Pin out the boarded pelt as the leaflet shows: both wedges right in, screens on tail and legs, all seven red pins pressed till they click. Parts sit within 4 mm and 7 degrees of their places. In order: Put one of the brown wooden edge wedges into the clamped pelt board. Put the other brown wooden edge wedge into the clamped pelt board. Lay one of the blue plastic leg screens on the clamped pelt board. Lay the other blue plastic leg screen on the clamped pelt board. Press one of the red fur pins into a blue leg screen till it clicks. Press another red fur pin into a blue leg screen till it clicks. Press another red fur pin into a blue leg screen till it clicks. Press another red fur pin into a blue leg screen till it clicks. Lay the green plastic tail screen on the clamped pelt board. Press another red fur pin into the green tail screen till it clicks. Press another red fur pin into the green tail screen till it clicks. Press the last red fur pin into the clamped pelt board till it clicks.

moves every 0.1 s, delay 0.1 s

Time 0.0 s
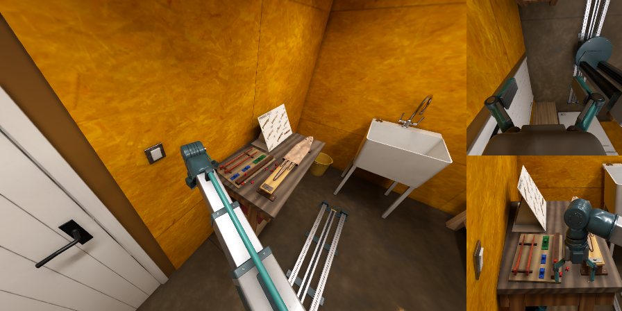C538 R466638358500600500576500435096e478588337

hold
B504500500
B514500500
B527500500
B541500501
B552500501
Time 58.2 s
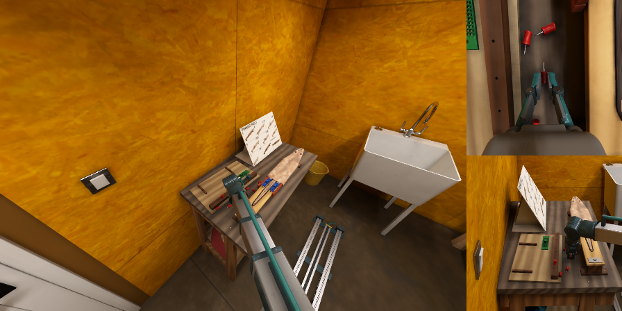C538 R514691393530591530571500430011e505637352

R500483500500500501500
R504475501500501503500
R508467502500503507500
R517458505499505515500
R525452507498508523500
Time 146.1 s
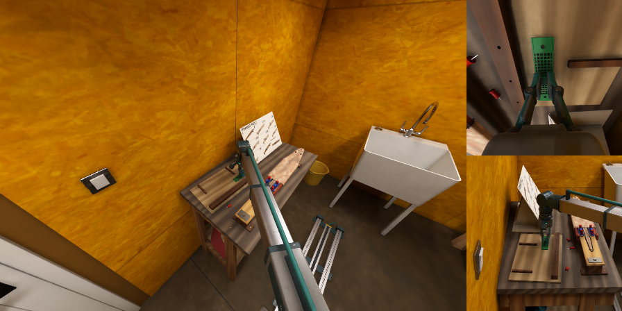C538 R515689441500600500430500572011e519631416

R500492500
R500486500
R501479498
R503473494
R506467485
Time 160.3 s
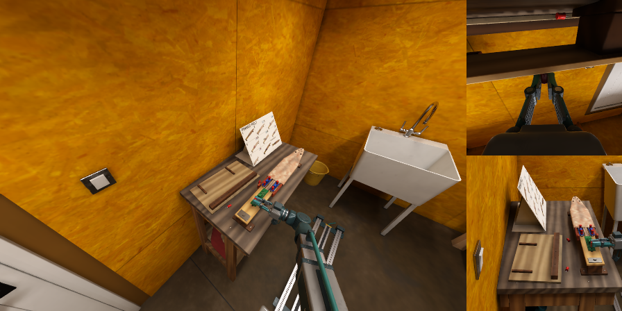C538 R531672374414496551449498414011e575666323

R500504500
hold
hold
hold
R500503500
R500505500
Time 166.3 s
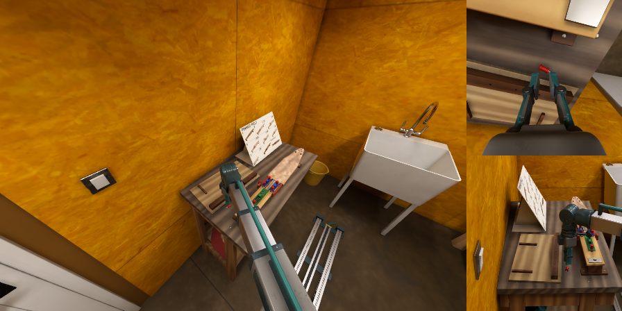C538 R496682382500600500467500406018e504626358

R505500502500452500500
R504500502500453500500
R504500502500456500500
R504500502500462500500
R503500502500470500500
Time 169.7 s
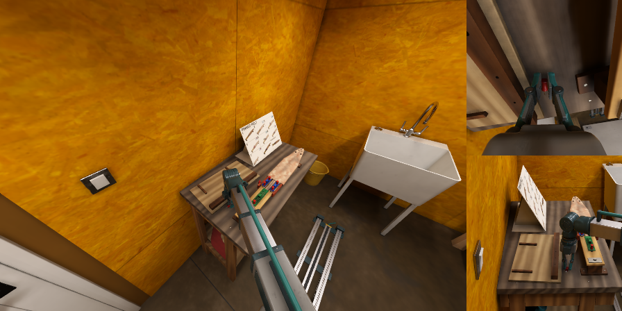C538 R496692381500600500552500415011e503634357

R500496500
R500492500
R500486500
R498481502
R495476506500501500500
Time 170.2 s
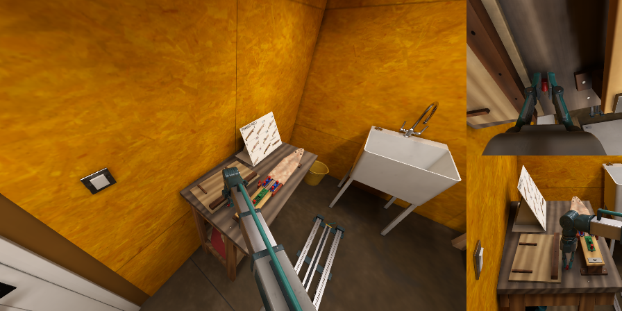C538 R496688381500600500552500415011e503631357

R487474515500502500500
R478475526500504500500
R468479538500507500500
R458484550500509500500
R451491558500510500500
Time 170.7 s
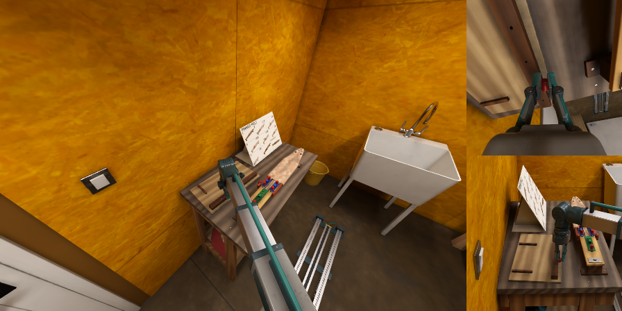C538 R489680394500600500549500413011e497624370

R448499562500510500500
R450508560500510500500
R454514555500509500500
R462518545501508500500
R472520533501506500500
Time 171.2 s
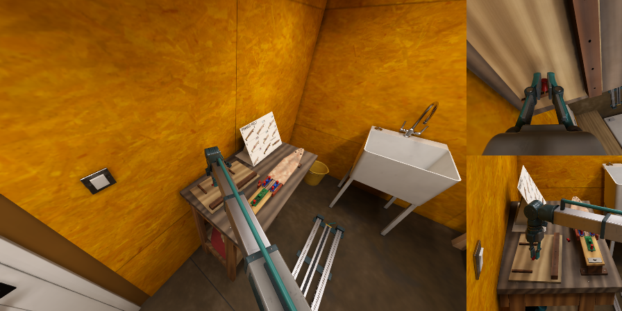C538 R470682414501600499535499406011e478625391

R482519521
R490517511
R496513505500501501500
R499509501
R500506500
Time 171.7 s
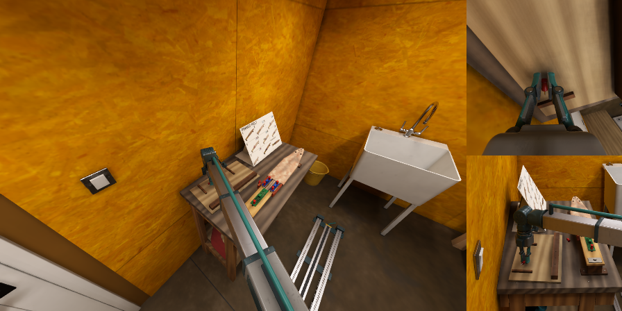C538 R465688420500600500532500405011e474631397

hold
hold
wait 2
R500500500500500500510
R500500500500500500507
hold
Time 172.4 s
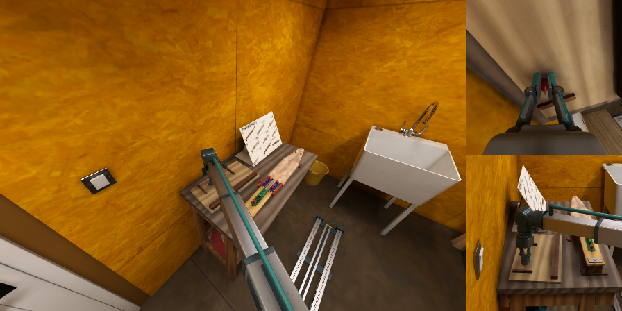C538 R465689420500600500532500405011e474631397

hold
R500498500
R500495500
R500491500500500501500
R500486500498500504500
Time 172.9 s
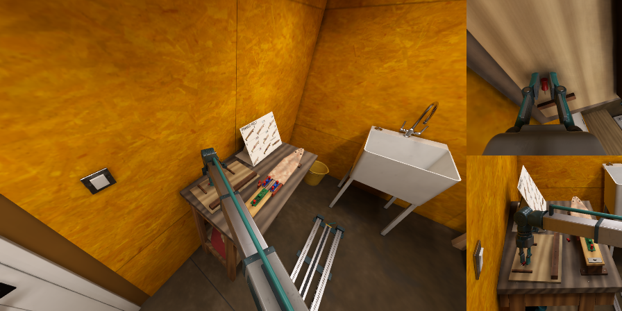C538 R465688420500600500532500405018e474630397

R499483500496500511500
R499481500493500520500
R499483500490500529500
R499485500487500537500
R499487500486500541500
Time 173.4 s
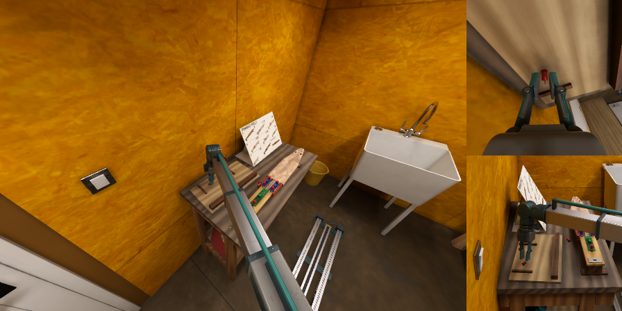C538 R466683421483598494533500406018e484628401

R499488500486500540500
R500490500488500535500
R500492500491500527500
R500495500494500518500
hold
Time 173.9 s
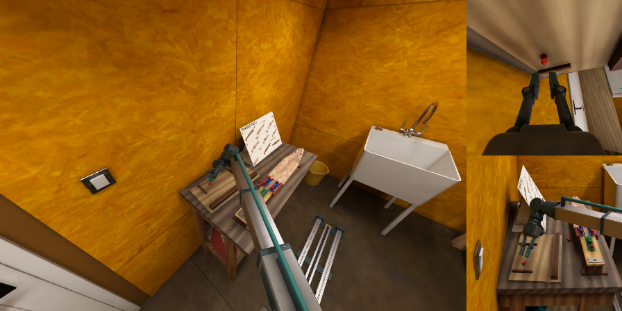C538 R464678420437575479532500405018e506635407

hold
hold
hold
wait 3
R500503500500500500506
R500507500
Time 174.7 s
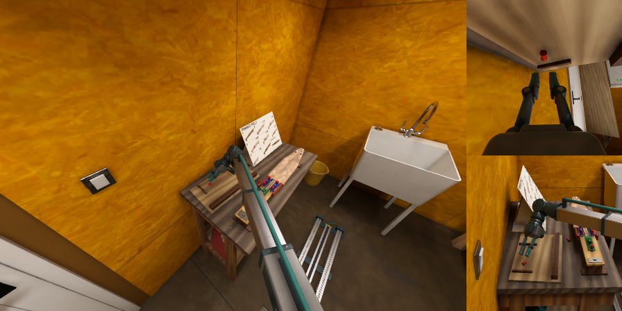C538 R464677420433571477532500405018e507636408

R500514500500499500500
R501519501
R501523501
R501523500
R500519500
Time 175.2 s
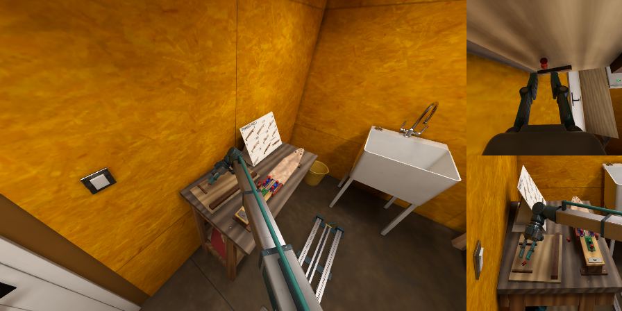C538 R465685421434571476534500406024e508643411

R500513500
hold
R500504500
hold
hold
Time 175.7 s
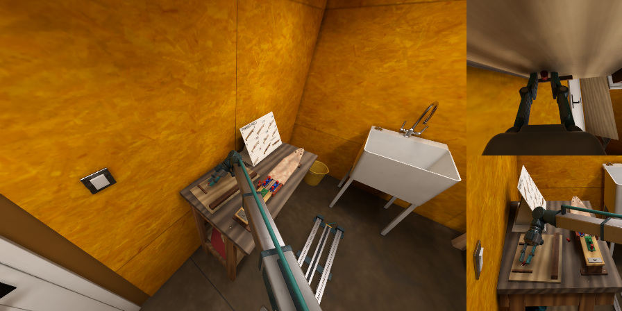C538 R464688420433571477533500406024e507645408

hold
R500500500500500500476
hold
hold
hold
hold
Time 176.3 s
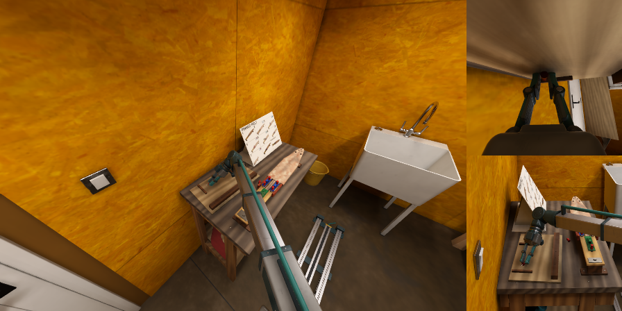C538 R464688420433571477533500406012e507645408

hold
hold
R500497500
R500494500
R500488500
R501482499
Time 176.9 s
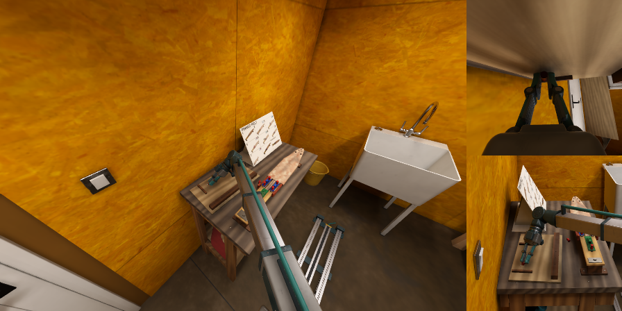C538 R464687420433571477533500406011e507644408

R507477498502500496500
R515474495504499492500
R531476489509499484500
R545479483513498476500
R562483478517498468500
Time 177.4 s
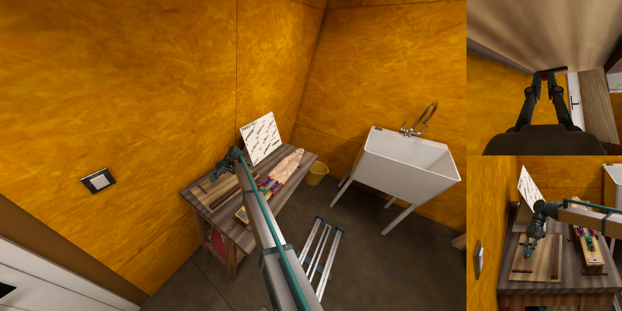C538 R470678418441578480533502406011e509631403

R573485475519497461500
R581487473521497457500
R584486472522497455500
R586486471522497454500
R586485471521497453500
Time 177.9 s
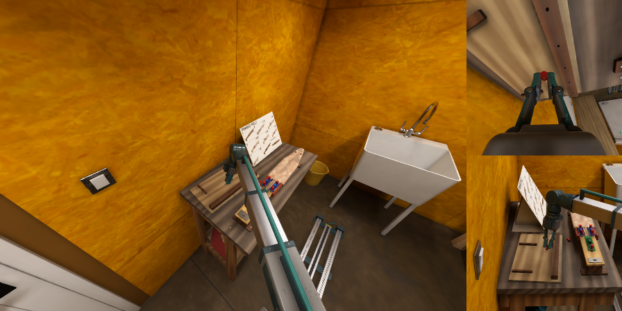C538 R498673407488599502539507408011e510617379

R586485471520497453500
R584484471519497453500
R578485473518497456500
R568486476516497461500
R552488482512498469500
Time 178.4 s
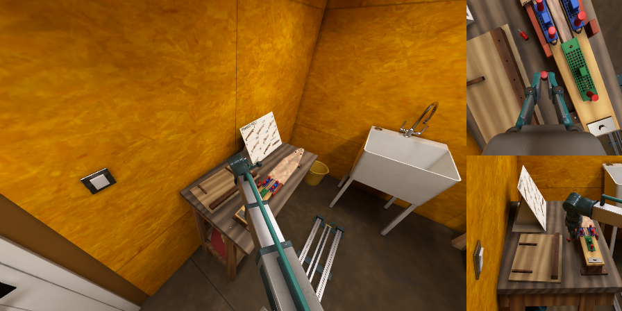C538 R529669400540588526547504412011e512620361

R536491487509499478500
R521495493505499486500
hold
hold
hold
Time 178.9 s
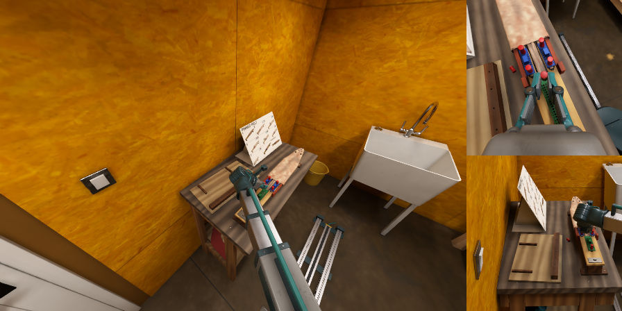C538 R542665392564568535548500412011e512626347

hold
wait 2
R500502500
R500504500
R500506500
R500508500
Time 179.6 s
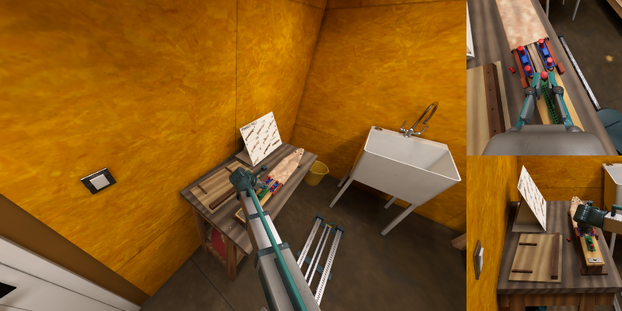C538 R544666395564568536550500413011e514628350

R500510500
R500512500
R500511500
R500509500
R500507500
